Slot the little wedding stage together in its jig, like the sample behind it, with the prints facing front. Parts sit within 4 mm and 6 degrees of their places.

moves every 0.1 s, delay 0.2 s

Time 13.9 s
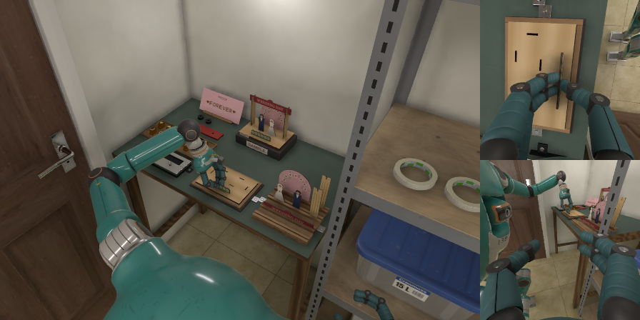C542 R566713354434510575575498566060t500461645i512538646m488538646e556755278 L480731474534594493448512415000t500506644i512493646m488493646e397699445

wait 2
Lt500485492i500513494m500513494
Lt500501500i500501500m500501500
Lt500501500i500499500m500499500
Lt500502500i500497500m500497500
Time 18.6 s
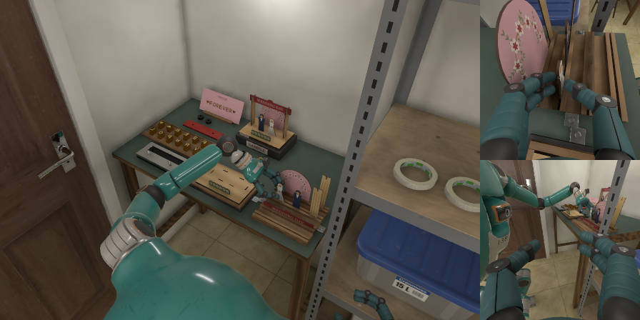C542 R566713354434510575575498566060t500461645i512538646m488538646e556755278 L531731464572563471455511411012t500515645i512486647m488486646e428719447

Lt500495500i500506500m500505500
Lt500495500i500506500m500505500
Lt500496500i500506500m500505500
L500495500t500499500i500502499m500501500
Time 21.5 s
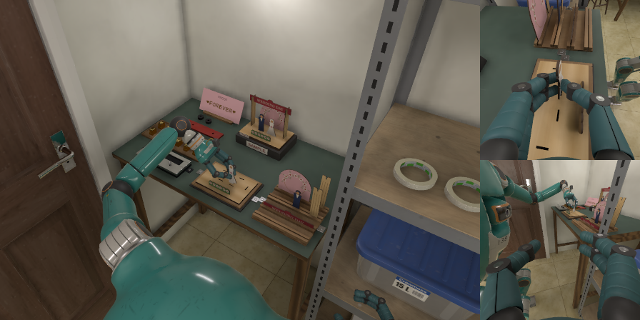C542 R566713354434510575575498566060t500461645i512538646m488538646e556755278 L490725480570564469454507412000t500507644i512494646m488493646e404712444

L500503500500499500500
L500503500500499500500
L500502500
L500501500
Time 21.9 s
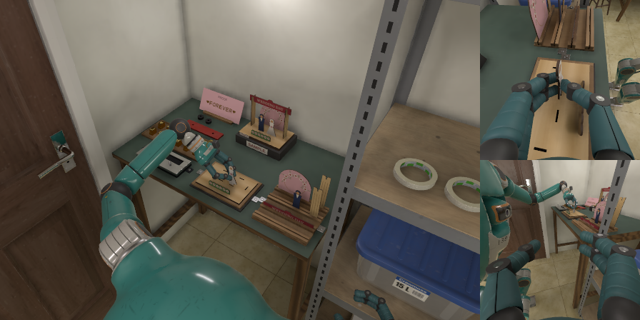C542 R566713354434510575575498566060t500461645i512538646m488538646e556755278 L490726480571564470455508411000t500507644i512494646m488493646e404713443

hold
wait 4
L499502500
L499503500
L500503500
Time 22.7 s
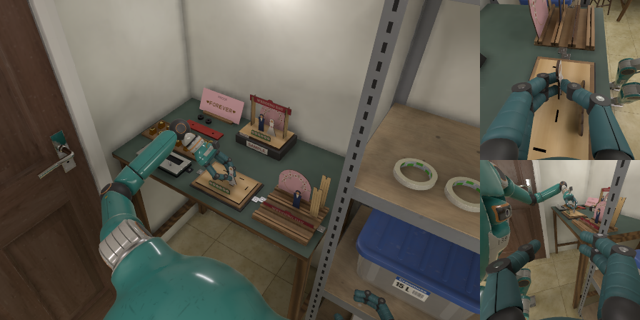C542 R566713354434510575575498566060t500461645i512538646m488538646e556755278 L490727480571564470455508411000t500507644i512494646m488493646e404713443

L500503500
L500505500
L500506500
L500505500
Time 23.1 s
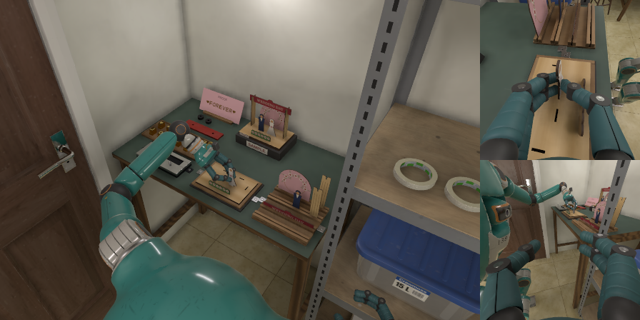C542 R566713354434510575575498566060t500461645i512538646m488538646e556755278 L490728480571564470455508411000t500507644i512494646m488493646e403714442

L500504500
hold
hold
Lt500478487i500519490m500519490
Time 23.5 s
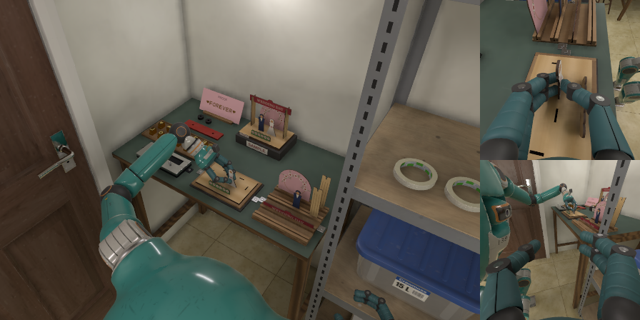C542 R566713354434510575575498566060t500461645i512538646m488538646e556755278 L490730480571564470455508411000t500507644i512494646m488493646e403714442

Lt500492496i500507497m500507497
Lt500501500i500499500m500499500
Lt500502500i500498500m500498500
Lt500503500i500497500m500497500
Lt500504500i500496500m500496500
Lt500507500i500493500m500494500
hold
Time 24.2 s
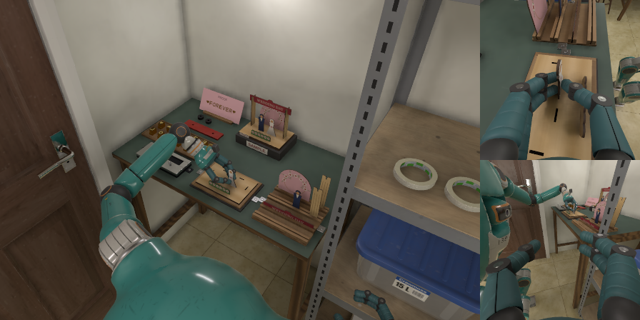C542 R566713354434510575575498566060t500461645i512538646m488538646e556755278 L490730480571564470455508411003t500511645i512491647m488490646e403714442

Lt500504501
Lm500498500
L500498500t500504501i500496500m500496500
L500488500t500503500
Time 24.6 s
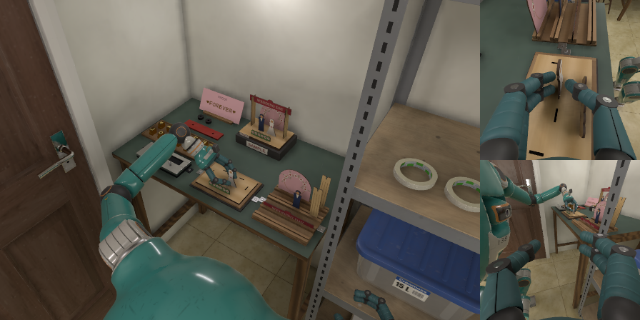C542 R566713354434510575575498566060t500461645i512538646m488538646e556755278 L490730480571564470455508411015t500517645i512485647m488485646e403714442

L501476499
L503465498
L507461496
L521469490
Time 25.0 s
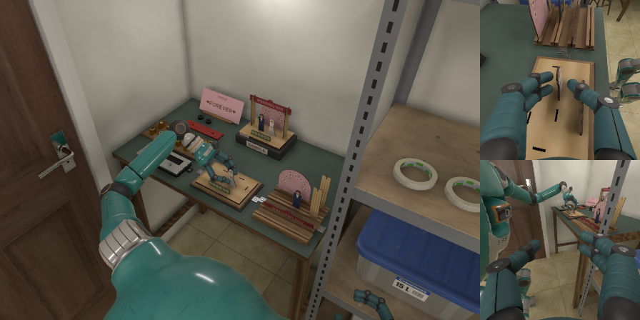C542 R566713354434510575575498566060t500461645i512538646m488538646e556755278 L490723479571564470455507411021t500520645i512481647m488482646e404710444

L535483484
L543492481501500499500
L544497480
L544499480
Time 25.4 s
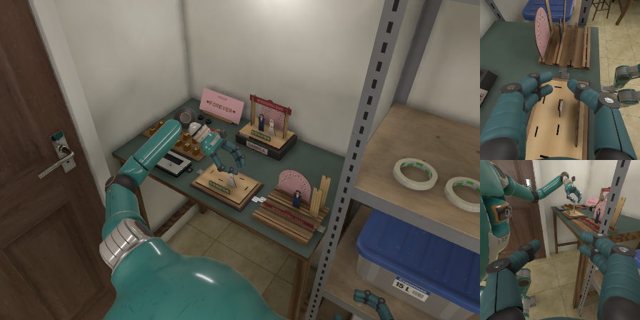C542 R566713354434510575575498566060t500461645i512538646m488538646e556755278 L501712474571564470455508411022t500520645i512481647m488481646e412708448

L544499480
L545498480501500499500
L544498480
L541498481
